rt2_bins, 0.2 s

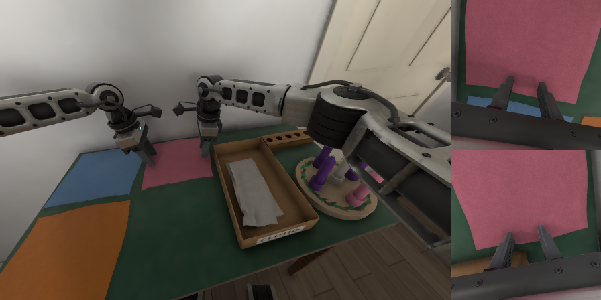R 516 75 766, -4 19 -98, 97 23 0, 40. L 478 242 766, 4 -19 -98, -97 -23 0, 40. Base. Head 0 41. Camera 124 0 1108, 75 0 -66, 0 -100 0

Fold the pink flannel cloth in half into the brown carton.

0 128 128 125 128 128 128 163 128 128 125 128 128 128 162 128 128 128 128 128
